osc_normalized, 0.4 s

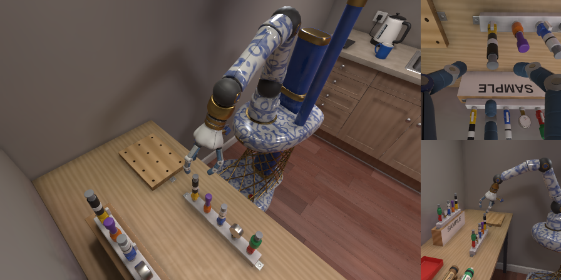R 578 184 1030, 37 6 -93, 30 94 18, 71, tips 0 -45 148, 37 22 148, -37 21 148. Base. Camera 834 536 1587, -45 -54 -71, -81 59 7

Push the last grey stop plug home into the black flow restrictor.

[-0.379, -0.063, 0.147, 0.000, 0.000, 0.000, -0.26, 0.000, -0.012, -0.003, 0.000, 0.000, 0.000, 0.000, 0.000, 0.000, 0.000, 0.000, 0.000]
